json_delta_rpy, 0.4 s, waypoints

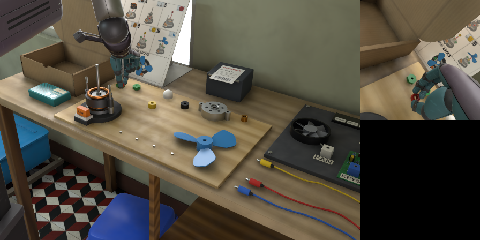R 587 -29 58, 2 0 -100, 99 11 2, 9, tips 15 33 124, 23 59 125, 6 56 125, -10 40 61, -21 40 55. Base. Camera -455 -411 583, 84 16 -51, 20 -98 3

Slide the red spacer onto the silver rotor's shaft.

{"arm": {"position": {"x": -44.2, "y": 10.0, "z": 81.4}, "rotation": {"roll": 0.4, "pitch": 0.2, "yaw": 2.1}, "grip": 0.00, "thumb": {"thumb_x": 0.9, "thumb_y": 11.6, "thumb_z": -3.4}, "index": {"index_x": -0.5, "index_y": -5.5, "index_z": -2.3}, "middle": {"middle_x": -0.2, "middle_y": -5.1, "middle_z": -2.2}, "ring": {"ring_x": 0.0, "ring_y": 1.0, "ring_z": -3.9}, "little": {"little_x": -0.1, "little_y": 0.1, "little_z": -2.6}}, "base": {"forward": 0.1, "left": 0.0, "turn_left": 0.0}}
